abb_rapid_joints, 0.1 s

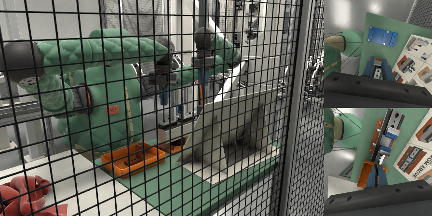R joints 120 32 -89 127 -60 88 -28, 483 8 1030, -1 0 -100, 84 54 -1, 4. L joints 121 66 -84 135 123 -105 -16, 457 276 1066, 0 0 -100, 100 0 0, 22. Torso joints 451. Camera 1281 -689 1310, -73 63 -28, 66 75 -2
T_ROB_R: MoveAbsJ [119.8,31.7,-89.0,126.8,-59.8,88.1,-28.0], vmax, fine, tool0;
T_ROB_R: g_MoveTo 4.5;
T_ROB_L: MoveAbsJ [120.6,66.3,-83.6,134.9,123.3,-104.5,-16.4], vmax, fine, tool0;
T_ROB_L: g_MoveTo 21.6;
Set_torso [450.6];

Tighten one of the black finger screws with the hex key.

T_ROB_R: MoveAbsJ [123.9,31.5,-93.4,126.6,-58.6,84.8,-2.6], vmax, fine, tool0;
T_ROB_R: g_MoveTo 0.2;
T_ROB_L: MoveAbsJ [120.6,66.3,-83.6,134.8,123.3,-104.6,-16.4], vmax, fine, tool0;
